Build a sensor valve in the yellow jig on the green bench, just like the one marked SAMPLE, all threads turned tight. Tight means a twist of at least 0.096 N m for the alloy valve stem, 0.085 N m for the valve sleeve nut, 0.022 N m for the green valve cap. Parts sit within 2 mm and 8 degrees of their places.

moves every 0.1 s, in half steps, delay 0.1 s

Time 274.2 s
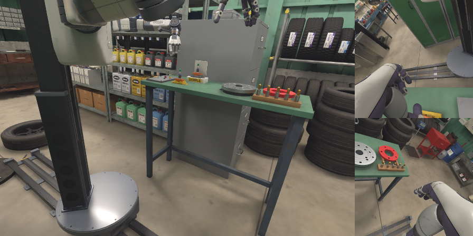C522 R544478419500600500598500521096t515488623i521606624m504606625r487607622l472604602e487474352 L491518560500600500503500600029t516484607i516423607m506457574r490460566l479461559e417470600

hold
hold
hold
hold
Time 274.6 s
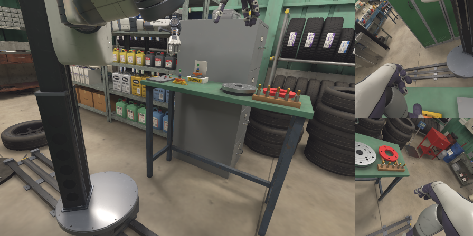C522 R544478419500600500598500521096t515488623i521606624m504606625r487607622l472604602e487474352 L491518560500600500503500600029t516484607i516423607m506457574r490460566l479461559e417470600

done
